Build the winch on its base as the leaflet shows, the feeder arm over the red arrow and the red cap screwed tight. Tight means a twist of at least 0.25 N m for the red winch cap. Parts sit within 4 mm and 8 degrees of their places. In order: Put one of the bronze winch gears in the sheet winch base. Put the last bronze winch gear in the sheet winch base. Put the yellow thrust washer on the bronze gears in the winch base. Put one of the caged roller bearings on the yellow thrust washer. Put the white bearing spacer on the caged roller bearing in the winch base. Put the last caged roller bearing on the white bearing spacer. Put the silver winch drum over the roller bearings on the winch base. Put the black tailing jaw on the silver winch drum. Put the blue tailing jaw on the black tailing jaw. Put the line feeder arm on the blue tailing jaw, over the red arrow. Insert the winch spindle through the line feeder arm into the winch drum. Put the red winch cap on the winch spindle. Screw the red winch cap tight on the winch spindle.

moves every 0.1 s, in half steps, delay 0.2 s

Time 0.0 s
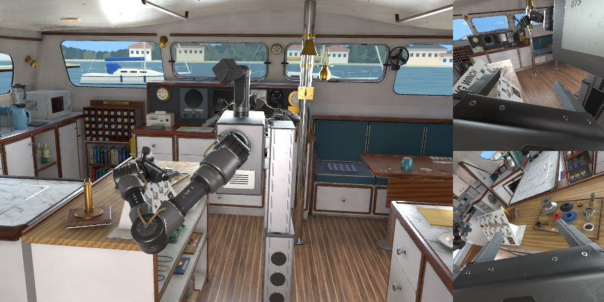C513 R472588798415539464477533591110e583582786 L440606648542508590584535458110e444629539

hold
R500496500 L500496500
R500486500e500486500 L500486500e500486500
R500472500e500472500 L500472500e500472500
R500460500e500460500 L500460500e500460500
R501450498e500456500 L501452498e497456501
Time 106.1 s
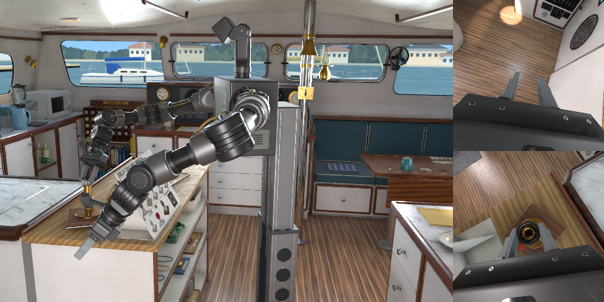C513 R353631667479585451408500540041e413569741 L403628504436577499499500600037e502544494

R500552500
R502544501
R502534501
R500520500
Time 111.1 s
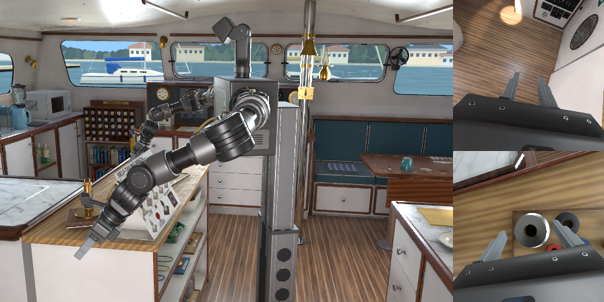C513 R376640785453588508516500599094e463557800 L403628504436577499499500600037e502544494

R500530500
R500520500
R501512498
R501508498
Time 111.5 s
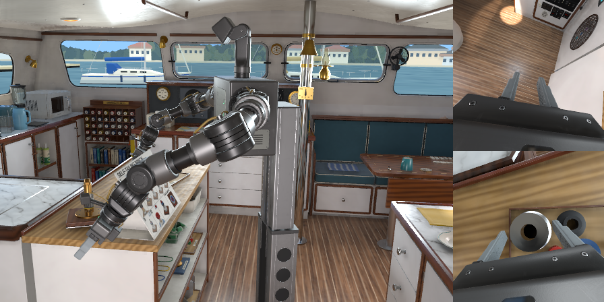C513 R376648785453588508516500599094e462561799 L403628504436577499499500600037e502544494

hold
hold
R499500502500500500472
hold
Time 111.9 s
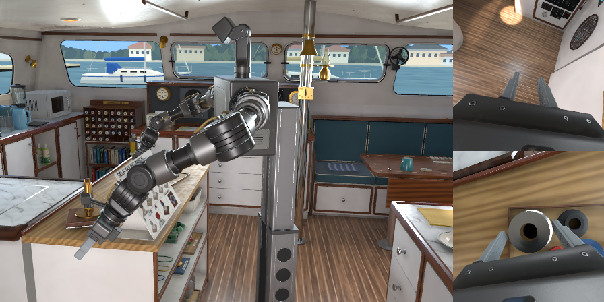C513 R376650785453588508516500599094e462562799 L403628504436577499499500600037e502544494

hold
hold
hold
hold
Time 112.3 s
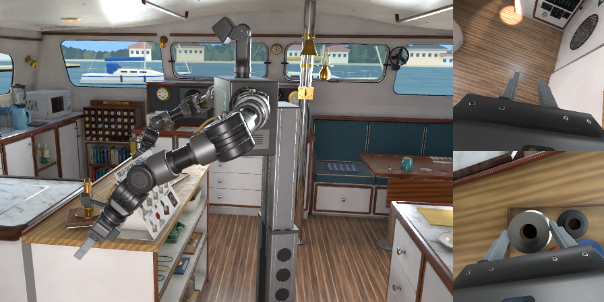C513 R376650785453588508516500599078e462562799 L403628504436577499499500600037e502544494

R500498500
R500488500
R501474498
R500456500
R500450500
R503454499
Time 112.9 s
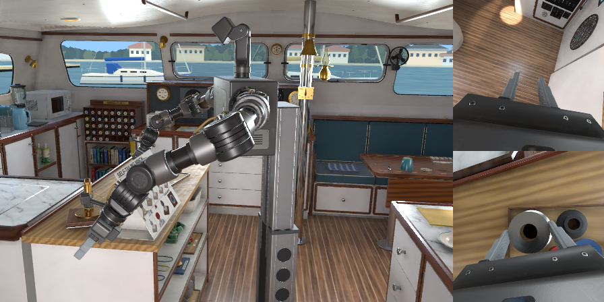C513 R376648785453588508516500599078e462561799 L403628504436577499499500600037e502544494

R503470499
R501486498
hold
R500496500
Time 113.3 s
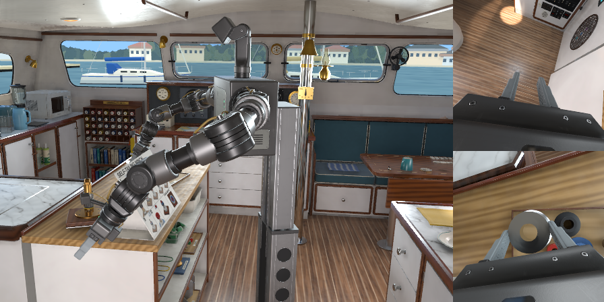C513 R376640785453588508516500599078e463557800 L403627504436577499499500600037e502544494

hold
hold
hold
R501496498
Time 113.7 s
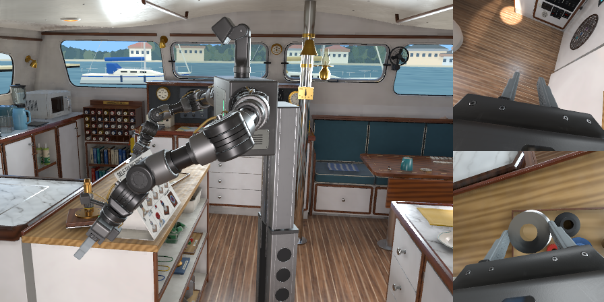C513 R376640785453588508516500599078e463557800 L403627504436577499499500600037e502544494

R501496498
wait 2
R497482470499492502500
R490468438499482502500
R482456411500474500500
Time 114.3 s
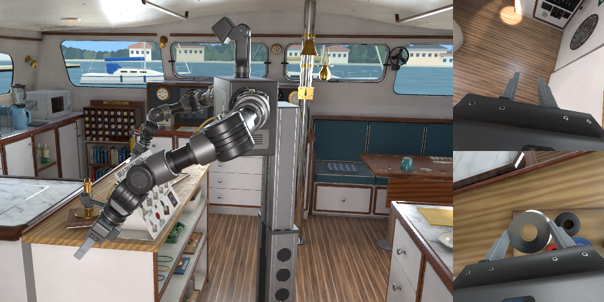C513 R376640785453588508515500599078e463557800 L403628504436577499499500600037e502544494

R481452398500470500500
R479450393500468500500
R478450390499466502500
R477450392499466502500
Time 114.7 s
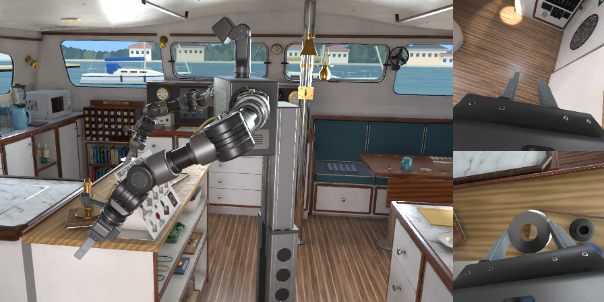C513 R372632767453588498497500600078e459558798 L403628504436577499499500600037e502544494

R480450391500468500500
R480450391500468500500e440502460
R478448390500468500500
R480448391500466500500e437488454
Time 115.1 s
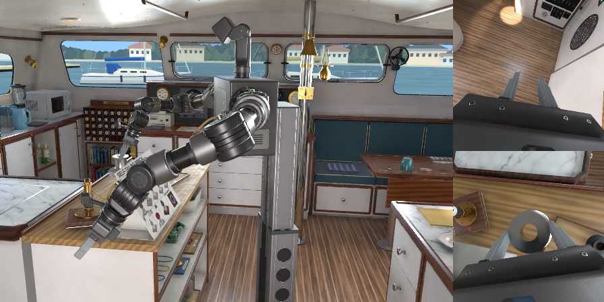C513 R368622745454588488474500596078e449561792 L403627504436577499499500600037e502544494

R481448389498466499500e437472454
R482450392499468502500e436454451
R481450394499468502500e438452448
R483448395500468500500e442448445
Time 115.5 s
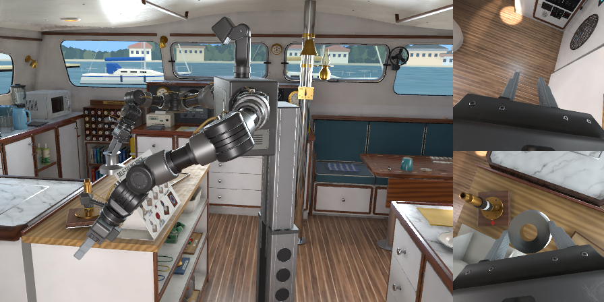C513 R363613722459588477451500587078e436558782 L403628504436577499499500600037e502544494

R483448395500468500500e442458436
R482448392499468502500e444458430
R483454395499470502500e447456428
R482460397499476502500e452466423
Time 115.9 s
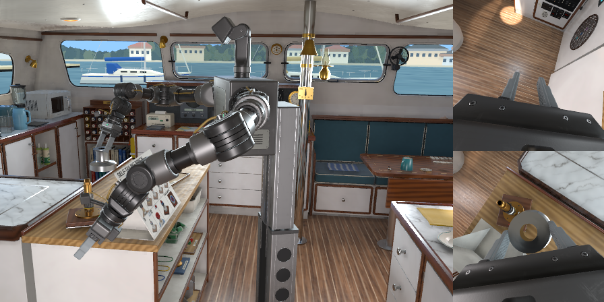C513 R359603700465588468433500574078e423548770 L403628504436577499499500600037e502544494

R482472399499482502500e458478422
R483488402
R483500414500496500500
R488514437
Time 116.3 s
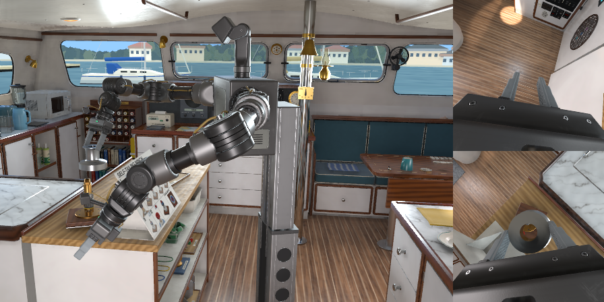C513 R355597679470588463422500562078e413542755 L403628504436577499499500600037e502544494

R494522466
R501524491
R503516502
R502512504
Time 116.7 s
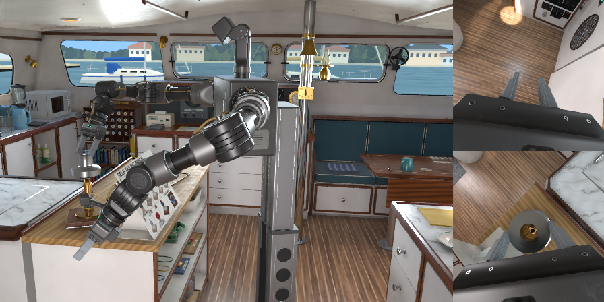C513 R353600667471588463421500561078e408543743 L403628504436577499499500600037e502544494

R502508501
R501506498
hold
hold
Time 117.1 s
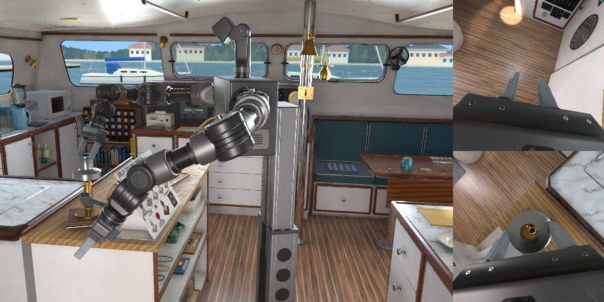C513 R353604668471588462421500562078e409545743 L403627504436577499499500600037e502544494

hold
hold
hold
R502496501
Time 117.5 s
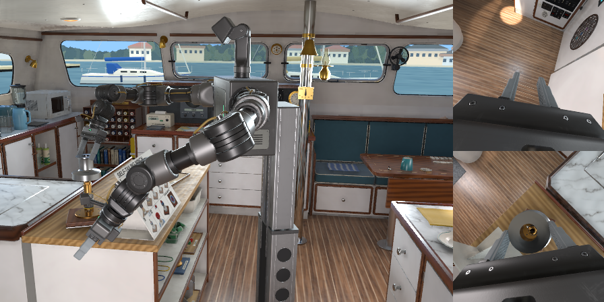C513 R353604668471588462421500562078e408545743 L403628504436577499499500600037e502544494

hold
R503496502
hold
hold
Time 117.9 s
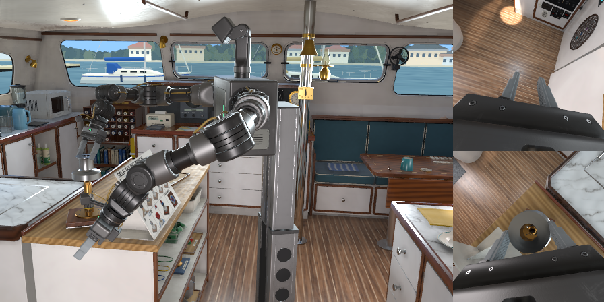C513 R353604668471588462421500562078e409545743 L403628504436577499499500600037e502544494

hold
R500508500
R500522500
R500540500
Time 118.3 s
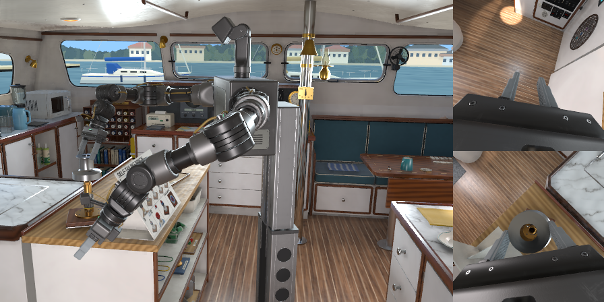C513 R353604668471588462421500562078e409545743 L403628504436577499499500600037e502544494

R500552500
R502562501
R502564501
R502554501
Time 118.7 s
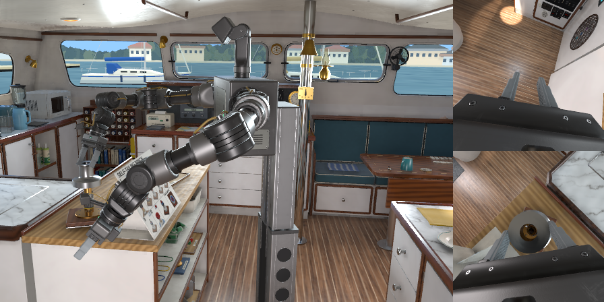C513 R353613668471588462421500562078e409550743 L403628504436577499499500600037e502544494

R503540499
R503524499
R503514499
R502508501
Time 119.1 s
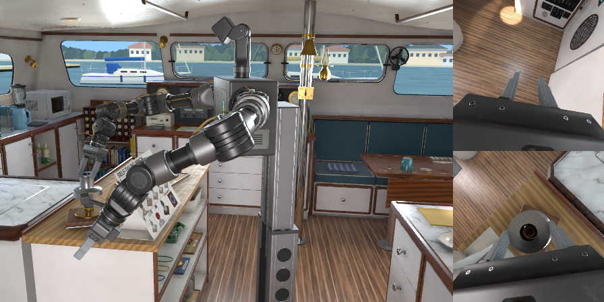C513 R353624668471588462421500562078e410557742 L403628504436577499499500600037e502544494

R502510501
R502516501
R502522501
R502524501
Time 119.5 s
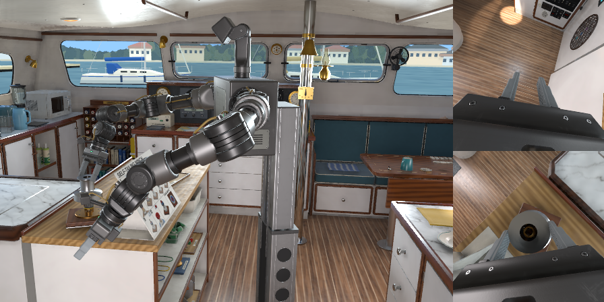C513 R353627668471588462421500562078e410559742 L403628504436577499499500600037e502544494

R502520501
R502514501
R502514501
R502524501
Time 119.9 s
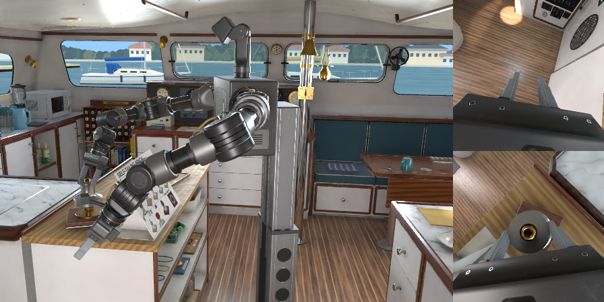C513 R353633668471588462421500562078e411561741 L403628504436577499499500600037e502544494

R502534501
R502536501
R502530501
R503518499
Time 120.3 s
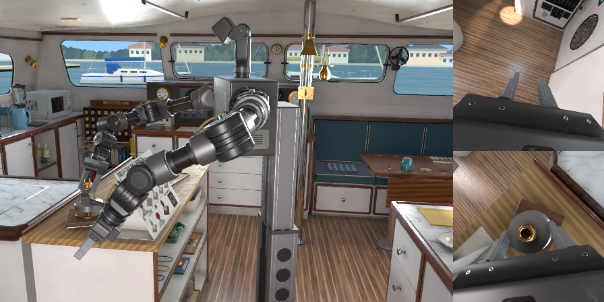C513 R353639668471588462421500562078e411564741 L403628504436577499499500600037e502544494

R502508501
hold
hold
hold
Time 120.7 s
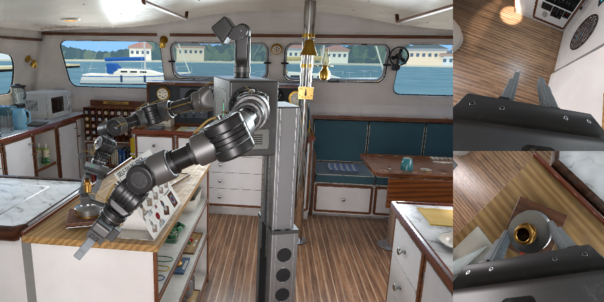C513 R353643668471588462421500562078e412567740 L403628504436577499499500600037e502544494

R502502501500500500516
hold
hold
hold
R500500500
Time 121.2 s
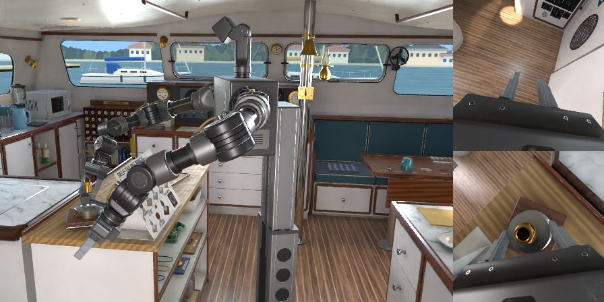C513 R353643668470588462421500562088e412567740 L403628504436577499499500600037e502544494

hold
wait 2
R510476515500502500500
R518454533500504500500
R522454566500510500500
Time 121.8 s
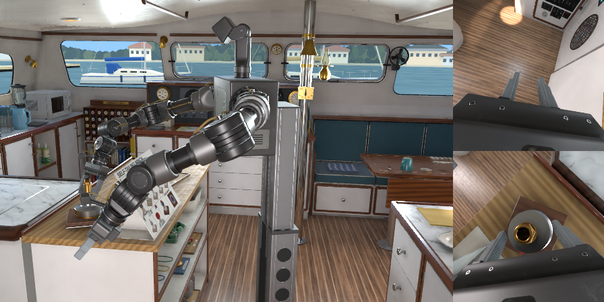C513 R353643668471588462421500562094e412567740 L403628504436577499499500600037e502544494

R524476593500516500500
R523494611500522500500
R522506617500524500500
R519512618498524499500
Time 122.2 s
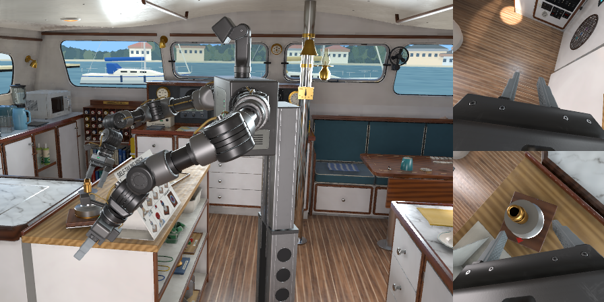C513 R357636679468588465426500567094e416564753 L403628504436577499499500600037e502544494

R519512615500526500472
R520512613500526500500
R521512614500524500500
R521510619499524502500
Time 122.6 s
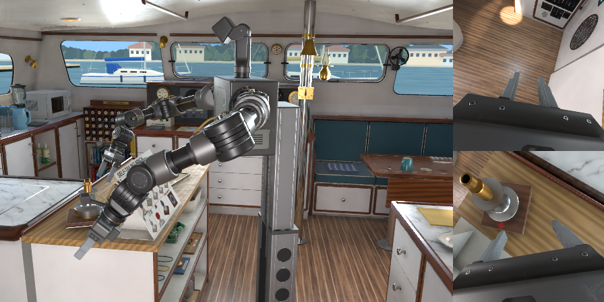C513 R361637704462588471439500579094e426564770 L403628504436577499499500600037e502544494

R521510619499524502500
R519510618500526500500
R520512616500526500500
R521512614500526500500e554476546
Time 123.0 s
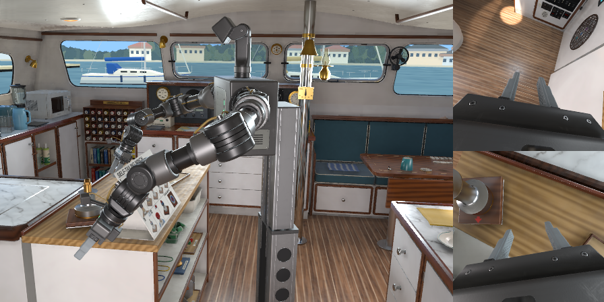C513 R366640727457587477453500588066e439562784 L403628504436577499499500600037e502544494

R520512616500524500500
R520510616500524500500
R522512617500524500500
R520510616501526503500
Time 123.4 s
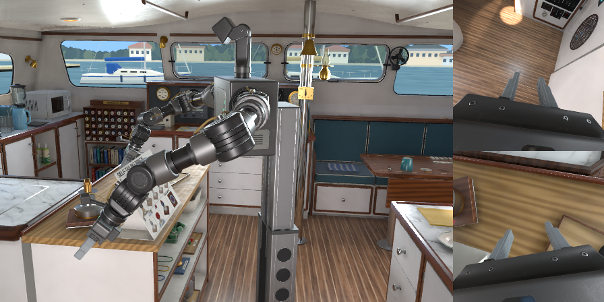C513 R370642751454587485470500595066e450558793 L403628504436577499499500600037e502545494

R522510617501526503500
R523510615500526500500
R522510617500526500500
R520510616500524500500
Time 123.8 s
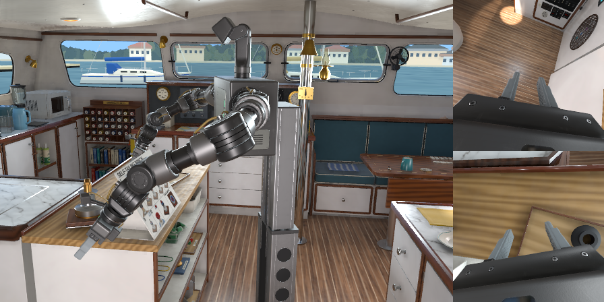C513 R374644775451587494488500599066e460554799 L403627504436577499499500600037e502544494

R523512615500524500500
R522518610500524500500
R519526599502520501500
R514530568502512501500
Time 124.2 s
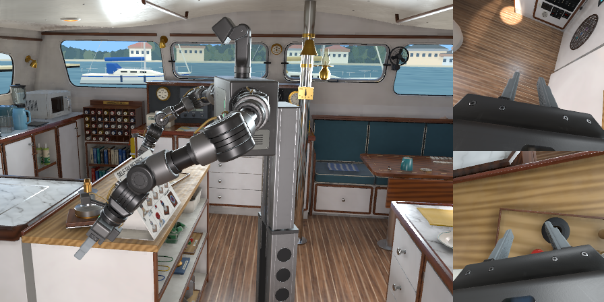C513 R378646799451587502505500600066e465552802 L403628504436577499499500600037e502544494

R507530536
R502526513500502500500
R501522503
R500516500
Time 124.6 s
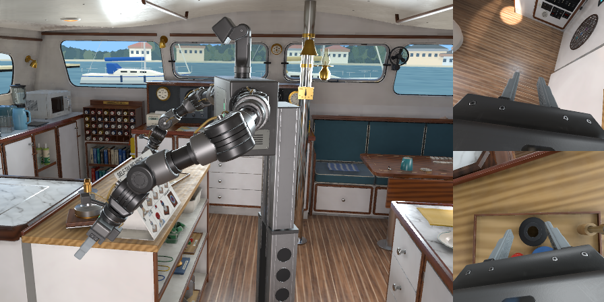C513 R381652814451587507515500599066e465554802 L403627504436577499499500600037e502544494

R501514498
R500508500
hold
hold
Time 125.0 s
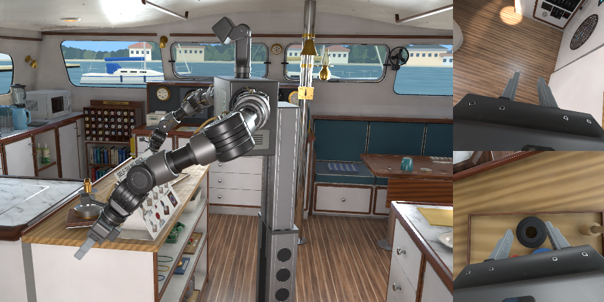C513 R381656815451587507515500599066e464557801 L403628504436577499499500600037e502544494

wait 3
R498500499
hold
hold
R500500500
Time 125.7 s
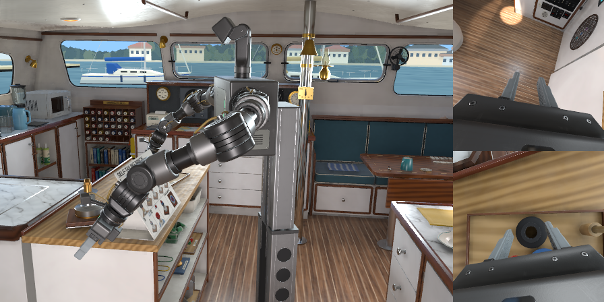C513 R381657815451587507515500599066e464557801 L403627504436577499499500600037e502544494

hold
R500502500
R500518500
R500534500
R503542499
R500540500
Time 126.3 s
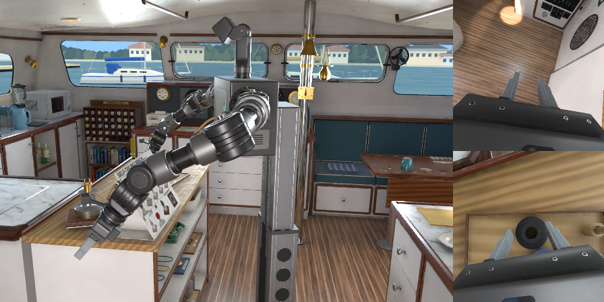C513 R381659815451587507515500599066e463558800 L403627504436577499499500600037e502544494

R500530500
R501522498
R502512501
R500508500
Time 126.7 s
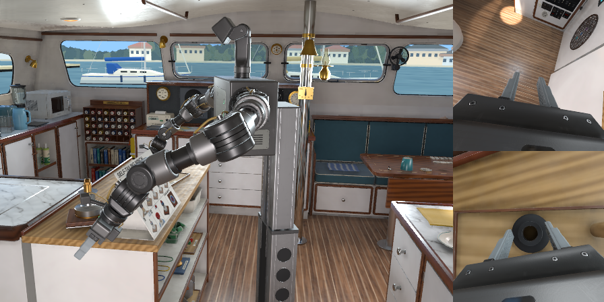C513 R381666815451587507515500599066e461563798 L403628504436577499499500600037e502544494

hold
hold
R502500501500500500472
hold
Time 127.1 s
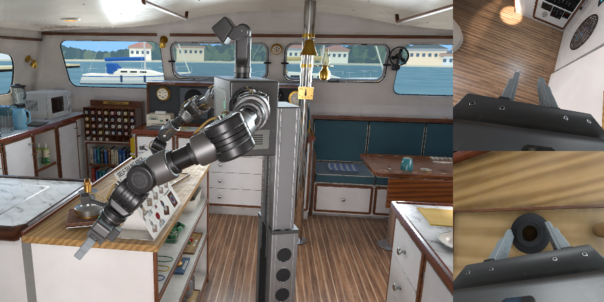C513 R381668815451587507515500599066e460565797 L403628504436577499499500600037e502544494

hold
hold
hold
hold
R498498499
